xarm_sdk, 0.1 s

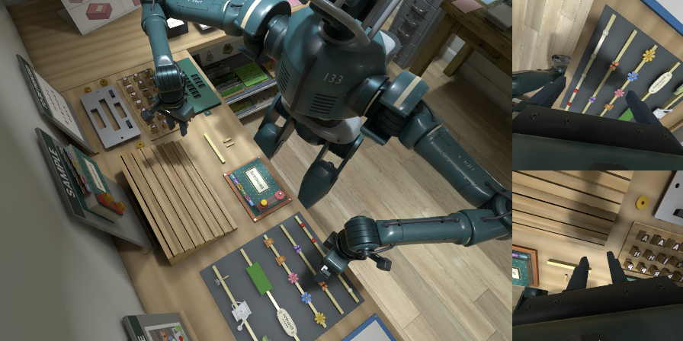R 351 -268 104, 1 1 -100, 20 -98 -1, 34. L 369 322 111, 0 0 -100, 100 -1 0, 110. Base. Camera 702 252 936, -42 -26 -87, -65 76 9
right.set_servo_cartesian([351.5, -268.0, 104.3, -179.5, -0.6, 11.3])
right.set_gripper_position(261)
left.set_servo_cartesian([369.4, 321.6, 111.4, 179.9, 0.1, 89.1])
left.set_gripper_position(850)
base.move(0.0, 0.0, 0.0)

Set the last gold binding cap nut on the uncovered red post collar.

right.set_servo_cartesian([358.8, -334.8, 100.3, -180.0, -0.4, 22.3])
left.set_servo_cartesian([369.3, 321.6, 111.5, 179.8, 0.0, 89.1])
base.move(0.1, 0.0, 0.0)
